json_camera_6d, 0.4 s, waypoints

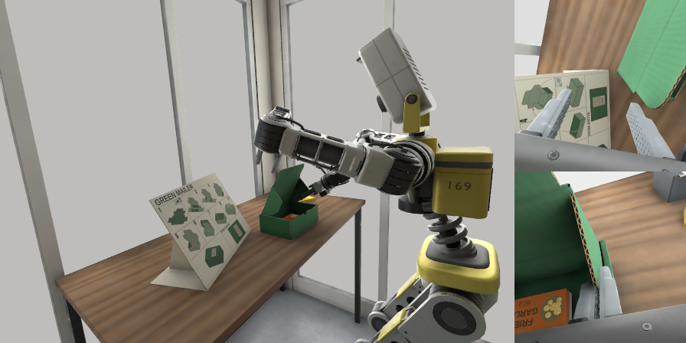R 225 111 1146, -60 48 63, 65 -16 74, 2. L 35 -23 980, -25 86 45, 79 45 -41, 68. Base. Camera 438, -7 -98 -17
{"right": {"position": [0.225, 0.111, 1.146], "rotation": [-0.462, -0.860, 0.215, 0.650, -0.164, 0.742], "gripper": 0.002}, "left": {"position": [0.035, -0.023, 0.980], "rotation": [0.557, -0.256, 0.790, 0.792, 0.450, -0.412], "gripper": 0.068}, "base": [0.000, 0.000, 0.000]}

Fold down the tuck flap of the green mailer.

{"right": {"position": [0.224, 0.112, 1.147], "rotation": [-0.462, -0.860, 0.217, 0.651, -0.163, 0.741], "gripper": 0.000}, "left": {"position": [0.079, -0.033, 1.036], "rotation": [0.642, -0.168, 0.748, 0.724, 0.455, -0.519], "gripper": 0.071}, "base": [0.000, 0.000, 0.000]}
